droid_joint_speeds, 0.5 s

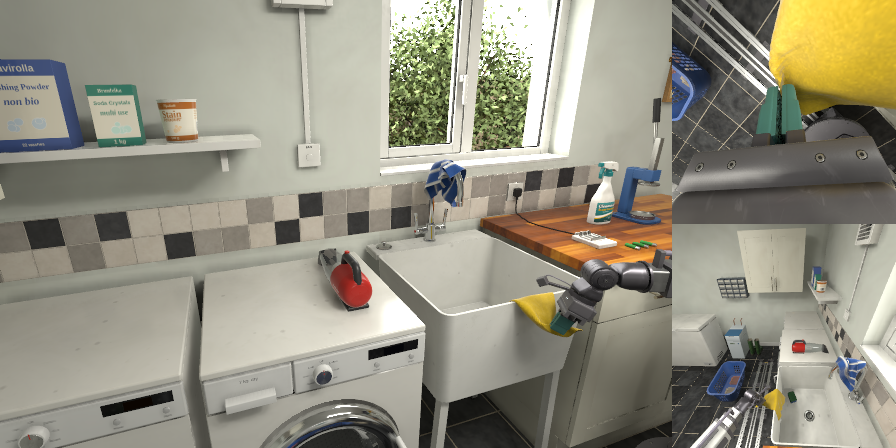R joints 26 21 22 0 -66 -168, 514 -229 823, 36 -18 -91, -61 -79 -9, 2. Torso joints 521. Base. Camera 1360 453 1445, -27 -91 -31, -96 29 -3

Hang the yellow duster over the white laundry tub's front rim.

[0.00, -0.003, -0.003, 0.00, 0.03, 0.00, 1.00, -0.100, 0.000, 0.000, 0.000]
